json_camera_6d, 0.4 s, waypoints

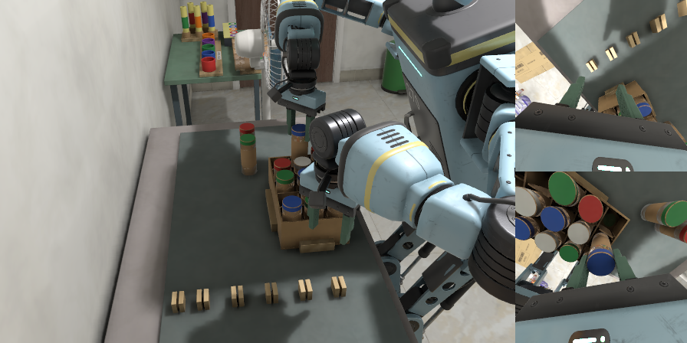R 108 -99 1117, 3 81 58, -77 -36 53, 43. L 135 109 825, 3 81 58, -77 -35 53, 58. Base. Camera 752, -3 -81 -58
{"right": {"position": [0.108, -0.099, 1.117], "rotation": [-0.641, 0.460, -0.614, -0.767, -0.357, 0.533], "gripper": 0.043}, "left": {"position": [0.135, 0.109, 0.825], "rotation": [-0.633, 0.464, -0.620, -0.774, -0.348, 0.530], "gripper": 0.058}, "base": [0.000, 0.000, 0.000]}

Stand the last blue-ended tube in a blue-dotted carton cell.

{"right": {"position": [0.110, -0.057, 1.147], "rotation": [-0.641, 0.457, -0.617, -0.767, -0.353, 0.535], "gripper": 0.039}, "left": {"position": [0.136, 0.109, 0.825], "rotation": [-0.639, 0.466, -0.612, -0.768, -0.353, 0.534], "gripper": 0.058}, "base": [0.000, 0.000, 0.000]}
